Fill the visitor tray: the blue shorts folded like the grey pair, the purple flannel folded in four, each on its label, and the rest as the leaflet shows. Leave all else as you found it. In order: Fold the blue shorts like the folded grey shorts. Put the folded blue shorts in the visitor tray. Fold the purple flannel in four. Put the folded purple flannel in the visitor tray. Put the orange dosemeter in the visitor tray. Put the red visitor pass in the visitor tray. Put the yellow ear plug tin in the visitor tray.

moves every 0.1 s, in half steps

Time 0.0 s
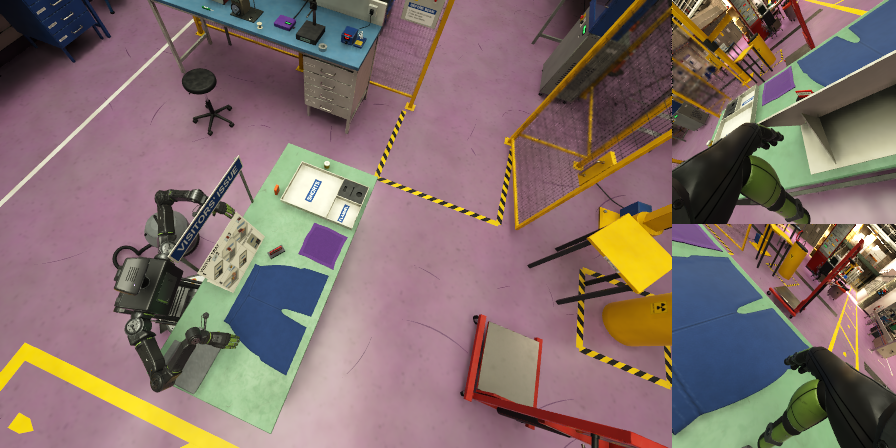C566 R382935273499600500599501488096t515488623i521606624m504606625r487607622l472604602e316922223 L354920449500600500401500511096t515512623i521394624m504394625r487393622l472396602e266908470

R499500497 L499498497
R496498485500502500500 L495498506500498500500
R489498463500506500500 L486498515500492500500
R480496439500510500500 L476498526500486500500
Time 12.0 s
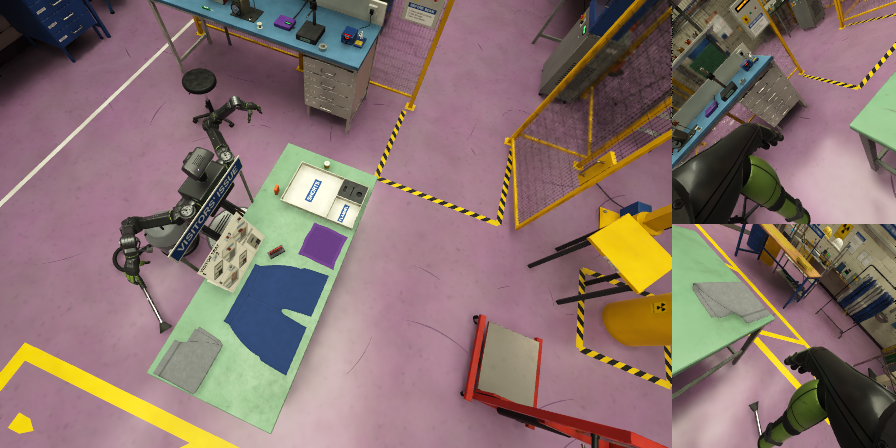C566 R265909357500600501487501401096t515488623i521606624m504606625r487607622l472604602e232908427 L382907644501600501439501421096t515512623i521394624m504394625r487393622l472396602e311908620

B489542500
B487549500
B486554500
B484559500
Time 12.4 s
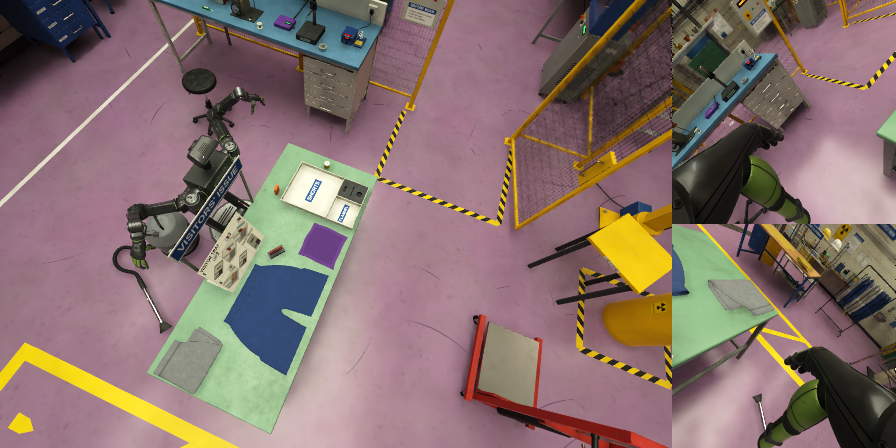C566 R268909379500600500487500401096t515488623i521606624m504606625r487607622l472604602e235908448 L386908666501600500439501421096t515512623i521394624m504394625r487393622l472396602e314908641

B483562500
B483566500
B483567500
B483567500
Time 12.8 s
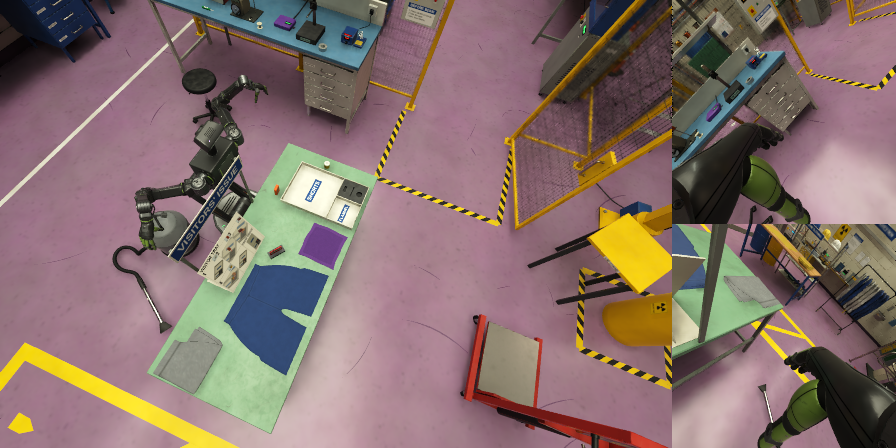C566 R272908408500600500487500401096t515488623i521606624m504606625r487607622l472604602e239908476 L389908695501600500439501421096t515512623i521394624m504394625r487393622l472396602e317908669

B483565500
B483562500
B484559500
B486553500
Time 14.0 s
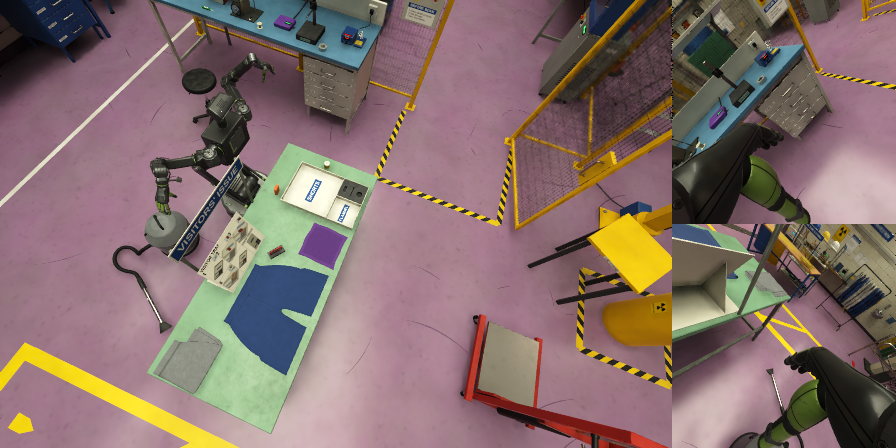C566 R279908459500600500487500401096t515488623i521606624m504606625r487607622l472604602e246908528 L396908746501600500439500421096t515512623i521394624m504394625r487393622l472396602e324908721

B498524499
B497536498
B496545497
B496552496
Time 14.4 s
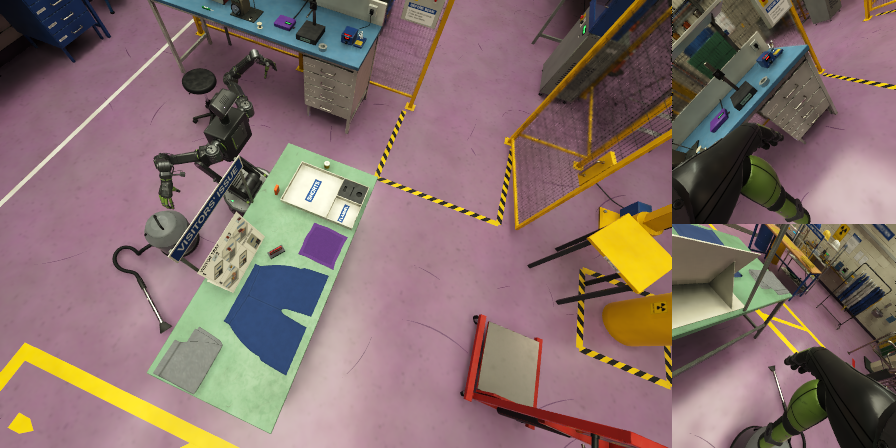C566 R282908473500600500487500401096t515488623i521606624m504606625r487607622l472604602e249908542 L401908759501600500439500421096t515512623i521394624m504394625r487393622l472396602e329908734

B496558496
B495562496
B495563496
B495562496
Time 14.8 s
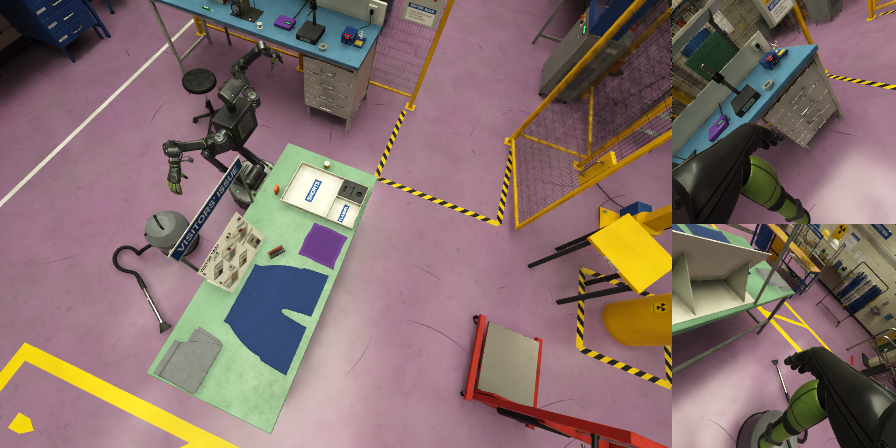C566 R289909498500600500486500401096t515488623i521606624m504606625r487607622l472604602e256908567 L411908783501600500438501422096t515512623i521394624m504394625r487393622l472396602e338908759

B495560496
B495556496
B496550497
B497541498
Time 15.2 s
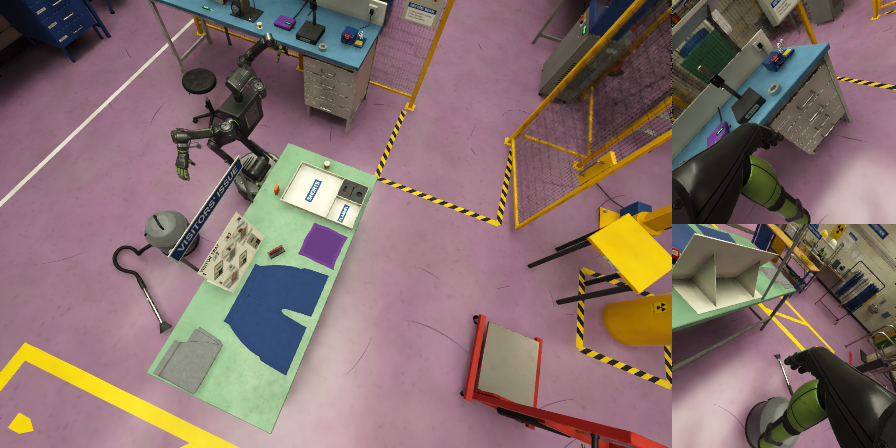C566 R295908523500600500484500401096t515488623i521606624m504606625r487607622l472604602e263908592 L420909806500600500437500422096t515512623i521394624m504394625r487393622l472396602e347908782

B498531498
B498522498
B499511499
B500504498
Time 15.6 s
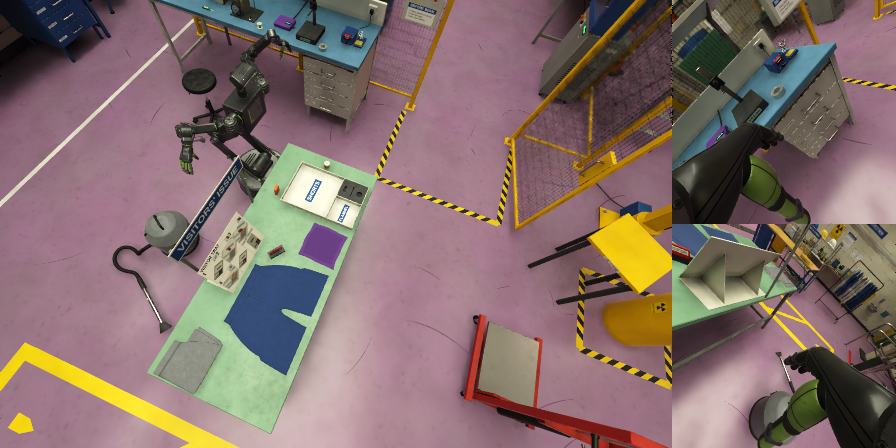C566 R298908533500600500484500401096t515488623i521606624m504606625r487607622l472604602e267908601 L425908815500600500437500423096t515512623i521394624m504394625r487393622l472396602e351908792

B500504493
B500509486
B500515478
B500521471
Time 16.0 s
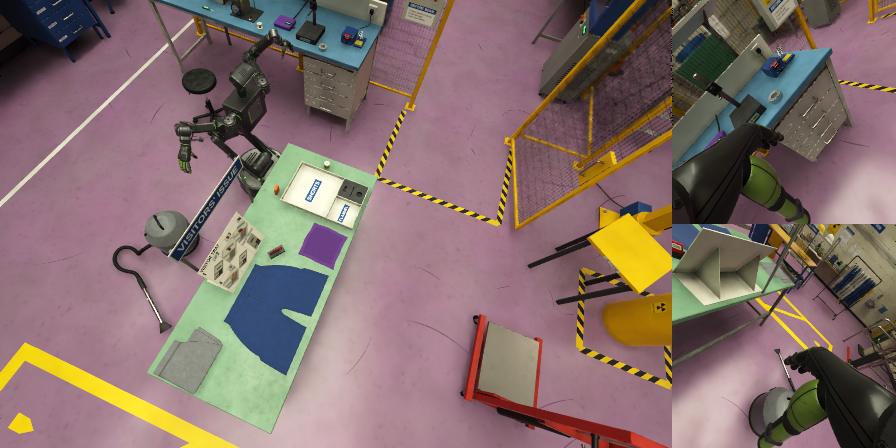C566 R293909536500600501480501402096t515488623i521606624m504606625r487607622l472604602e265908608 L431907814501600501434501425096t515512623i521394624m504394625r487393622l472396602e357908795

B500526464
B500530459
B501534452
B502537446
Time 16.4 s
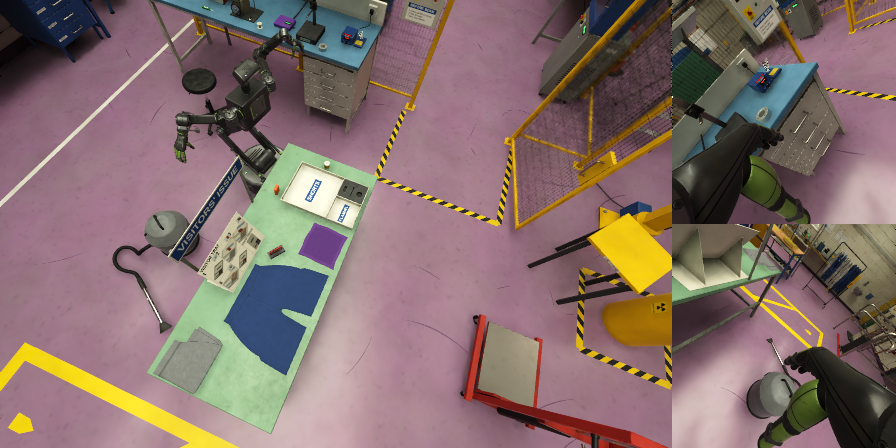C566 R283909557500600500468500405096t515488623i521606624m504606625r487607622l472604602e263908631 L453908816501600500425501434096t515512623i521394624m504394625r487393622l472396602e378908806

B502541441
B502545437
B502548432
B502550428
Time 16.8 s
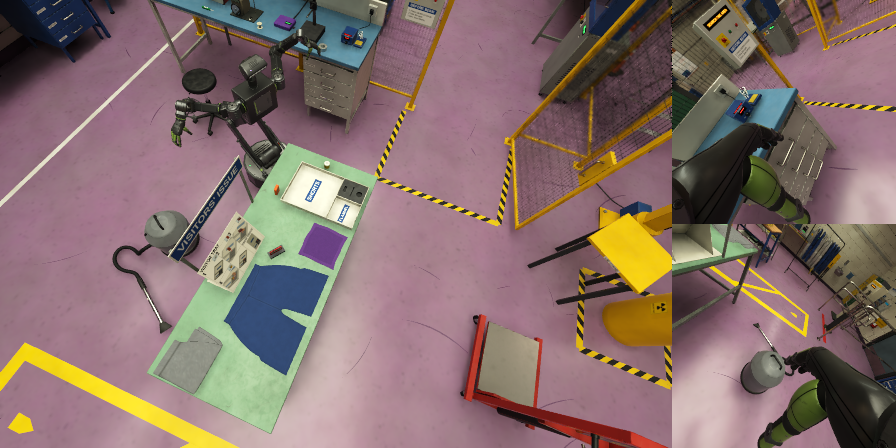C566 R271909590500600500451500413096t515488623i521606624m504606625r487607622l472604602e266908666 L487908812501600500414501449096t515512623i521394624m504394625r487393622l472396602e411908816

B502553425
B503555422
B504557419
B504558417
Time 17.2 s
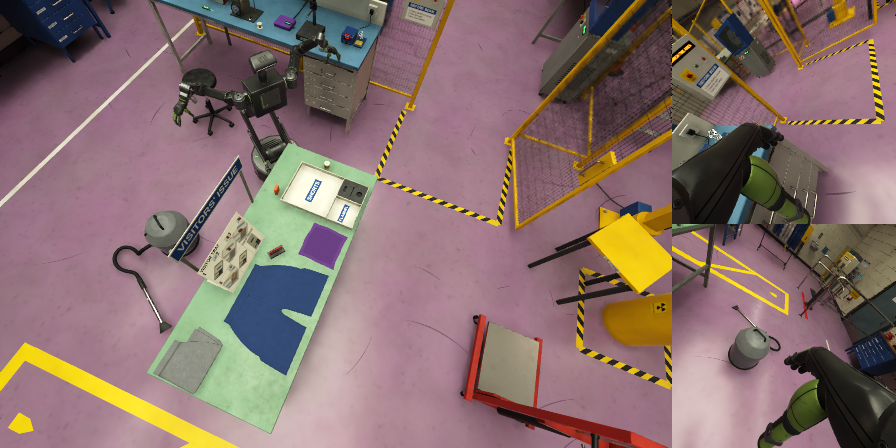C566 R265908632500600500432500426096t515488623i521606624m504606625r487607622l472604602e277908707 L526908799501600500405500470096t515512623i521394624m504394625r487393622l472396602e453908820

B504560414
B504560413
B503559415
B503559415
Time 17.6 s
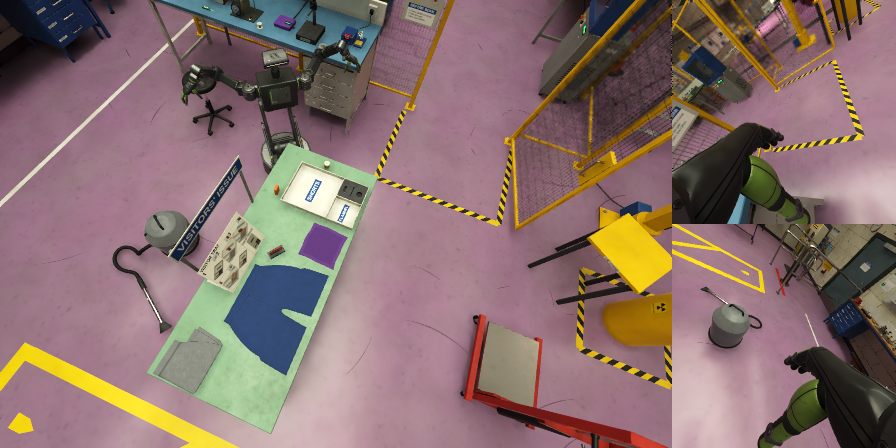C566 R270908680500600500416500446096t515488623i521606624m504606625r487607622l472604602e301908749 L566908774500600500400500496096t515512623i521394624m504394625r487393622l472396602e500908813

B504559417
B504558417
B503556420
B503554422
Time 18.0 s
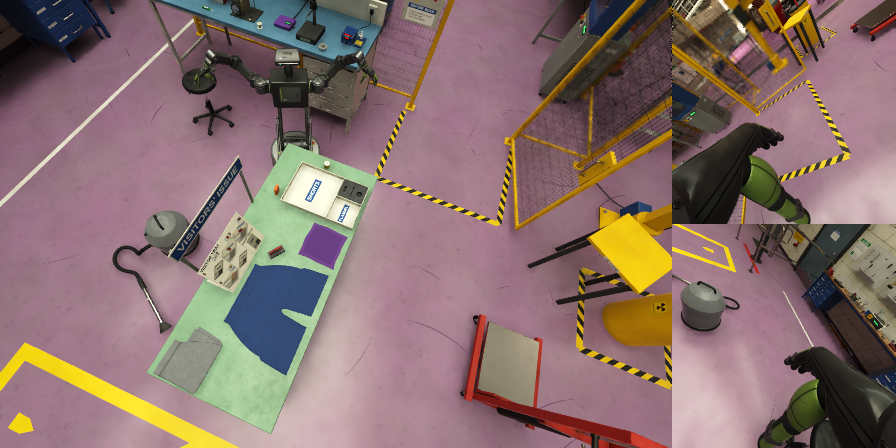C566 R287908722500600500405500469096t515488623i521606624m504606625r487607622l472604602e334908782 L596908741500600500402500521096t515512623i521394624m504394625r487393622l472396602e542908795

B503552426
B502549429
B502546434
B502543439
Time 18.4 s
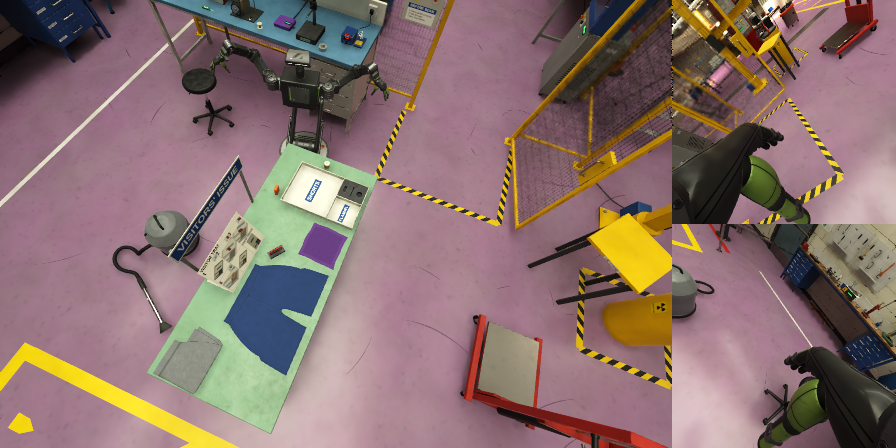C566 R309908755500600500401500489096t515488623i521606624m504606625r487607622l472604602e367908803 L615908707500600500409500541096t515512623i521394624m504394625r487393622l472396602e574908771

B501539445
B501535450
B501531455
B501527461
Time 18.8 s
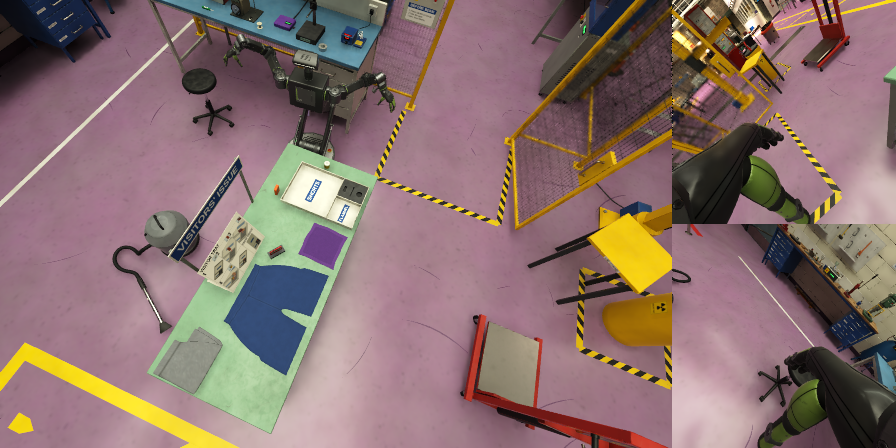C566 R329908775500600500400500505096t515488623i521606624m504606625r487607622l472604602e394908813 L624908681500600500416500554096t515512623i521394624m504394625r487393622l472396602e593908750

B500523468
B500518475
B500513482
B500508488
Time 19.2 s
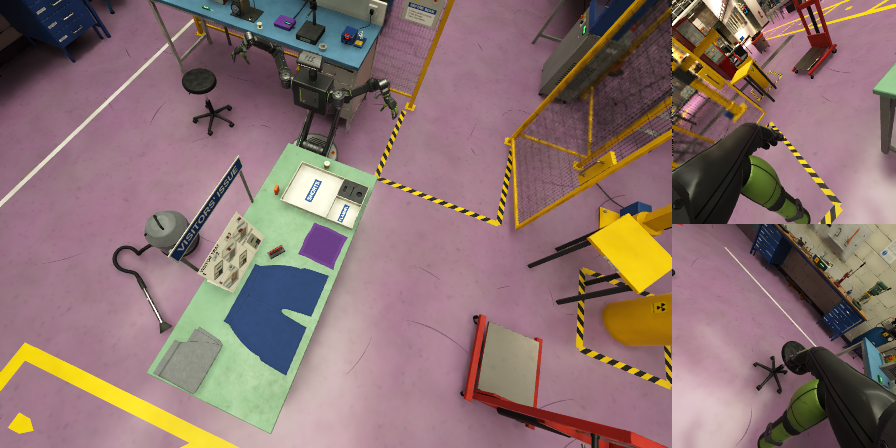C566 R341908784500600500401500513096t515488623i521606624m504606625r487607622l472604602e409908817 L627908666500600500421500561096t515512623i521394624m504394625r487393622l472396602e602908738

hold
hold
hold
B500502499
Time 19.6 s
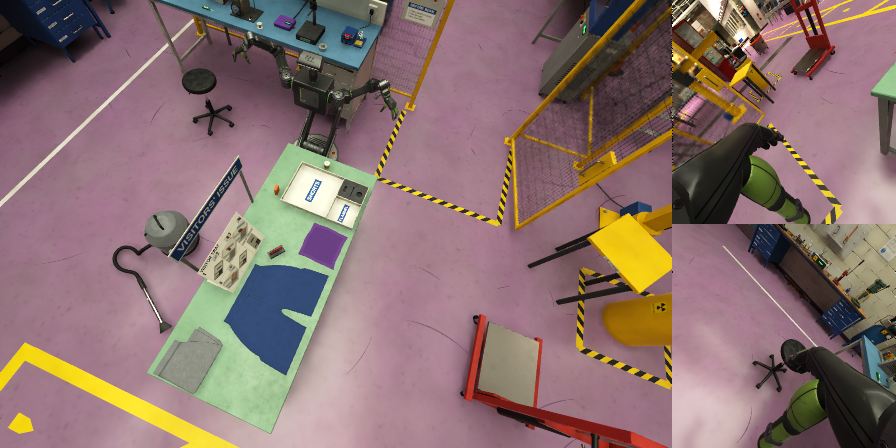C566 R341909785500600500401500514096t515488623i521606624m504606625r487607622l472604602e410908818 L627908665500600499421500562096t515512623i521394624m504394625r487393622l472396602e602908737

B500506499
B500512500
B500518500
B500524499
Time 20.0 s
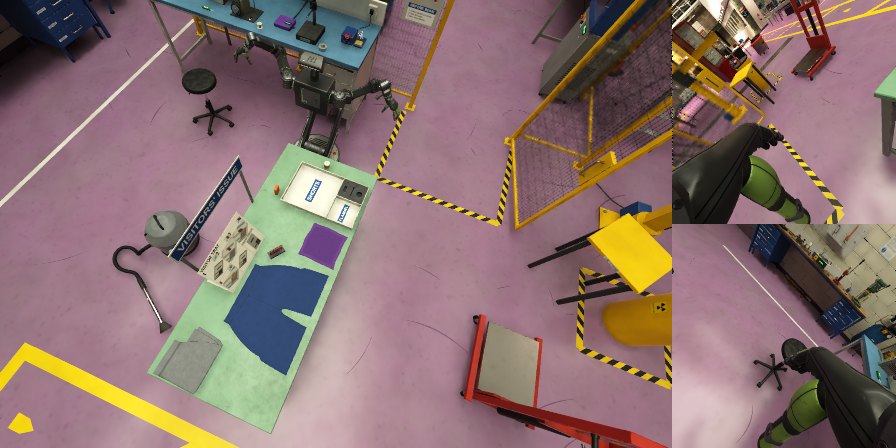C566 R345909783500600500401500514096t515488623i521606624m504606625r487607622l472604602e414908816 L631908663500600499421501562096t515512623i521394624m504394625r487393622l472396602e607908735

B499529499
B499535499
B499540499
B500545499
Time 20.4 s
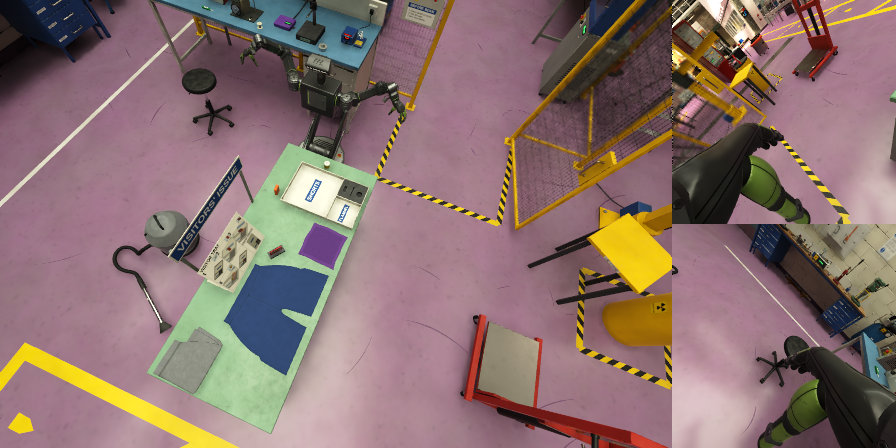C566 R359909779500600500401500514096t515488623i521606624m504606625r487607622l472604602e428908811 L644908657500600499422501562096t515512623i521394624m504394625r487393622l472396602e620908729

B500549499
B500554498
B499558498
B499561498
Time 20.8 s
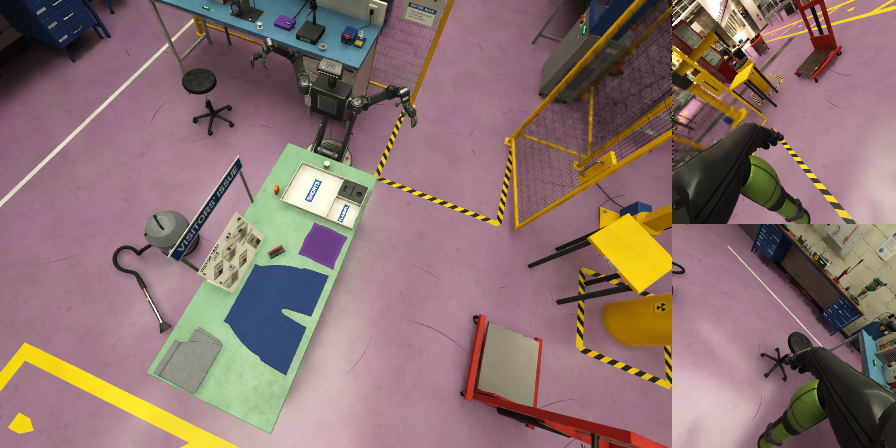C566 R380909770500600500401500515096t515488623i521606624m504606625r487607622l472604602e450908802 L665908647500600499422501562096t515512623i521394624m504394625r487393622l472396602e641908720

B499564499
B499565498
B499567498
B499569498
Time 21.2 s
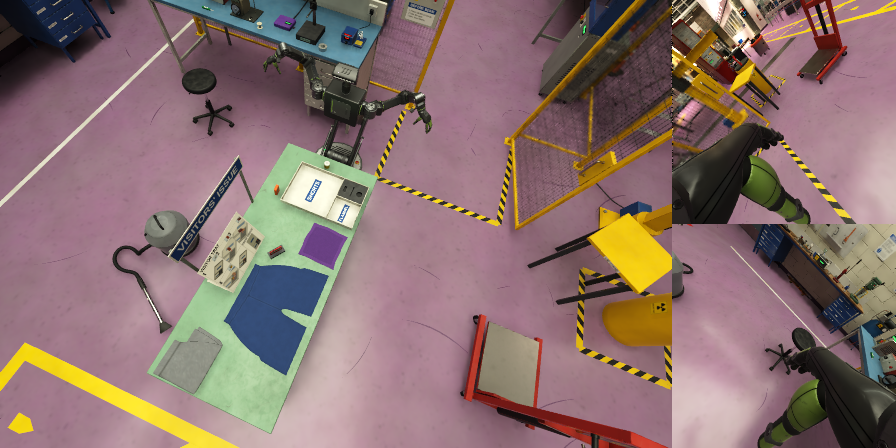C566 R407908760500600500401500515096t515488623i521606624m504606625r487607622l472604602e476908792 L691908636500600499422501563096t515512623i521394624m504394625r487393622l472396602e667908709

B499571498
B499571498
B500570498
B500570498
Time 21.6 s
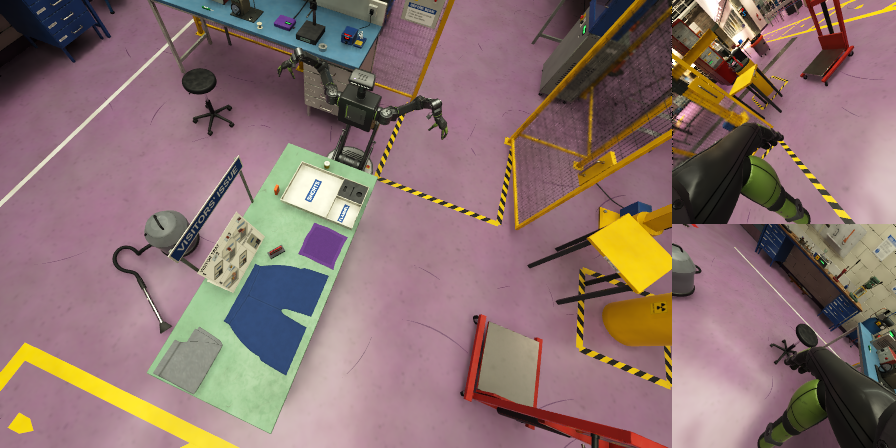C566 R435908749500600500401500516096t515488623i521606624m504606625r487607622l472604602e505908781 L719908623500600499423500563096t515512623i521394624m504394625r487393622l472396602e695908696

B499568498
B499566499
B499565499
B499561498
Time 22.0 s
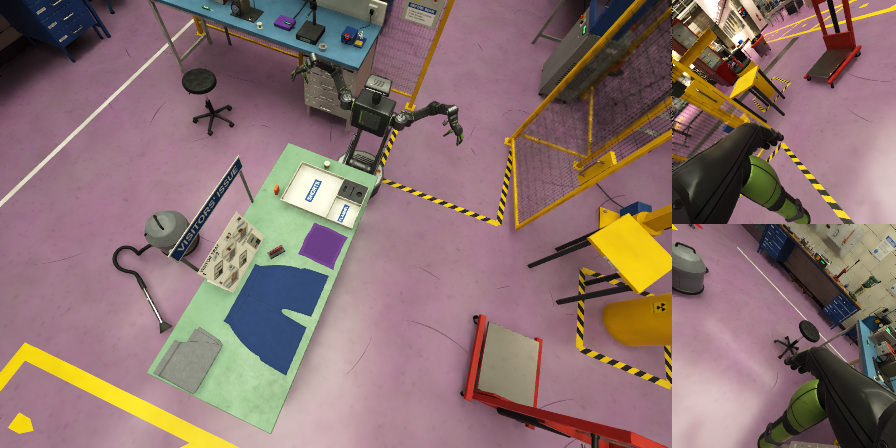C566 R462908738500600500401500516096t515488623i521606624m504606625r487607622l472604602e532908769 L745908611500600500423500564096t515512623i521394624m504394625r487393622l472396602e722908684

B499559498
B499555499
B500550499
B500545499
